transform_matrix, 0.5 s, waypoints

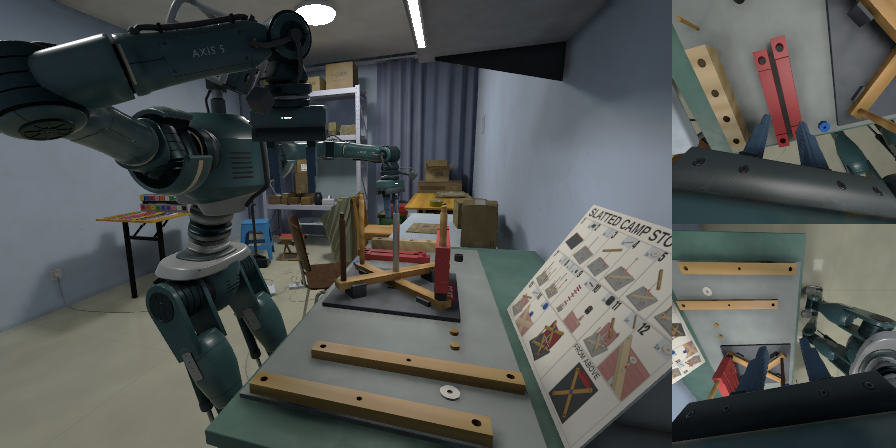R 377 -281 336, -6 18 -98, -97 -24 1, 43. L 434 387 180, 6 -3 -100, -44 -90 0, 36. Base. Camera 607 -764 375, -31 93 -19, 95 31 -3
right matrix: 0.228 -0.972 -0.060 0.377 -0.954 -0.235 0.185 -0.281 -0.194 0.015 -0.981 0.336; gripper: 0.043
left matrix: 0.894 -0.445 0.059 0.434 -0.443 -0.896 -0.033 0.387 0.068 0.003 -0.998 0.180; gripper: 0.036
base: 0.000 0.000 0.000

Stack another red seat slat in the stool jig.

right matrix: 0.228 -0.972 -0.060 0.377 -0.954 -0.235 0.184 -0.281 -0.193 0.015 -0.981 0.336
left matrix: 1.000 -0.003 -0.005 0.405 -0.003 -1.000 0.000 0.416 -0.005 0.000 -1.000 0.056
